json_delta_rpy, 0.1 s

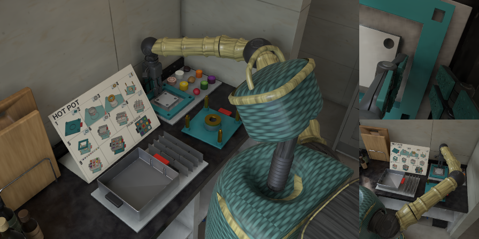R 944 -279 50, 0 -1 -100, 98 21 0, 42. Base. Camera -230 523 1121, 58 -47 -67, -64 -77 -1

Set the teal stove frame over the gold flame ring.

{"arm": {"position": {"x": 0.1, "y": -0.3, "z": -6.7}}}
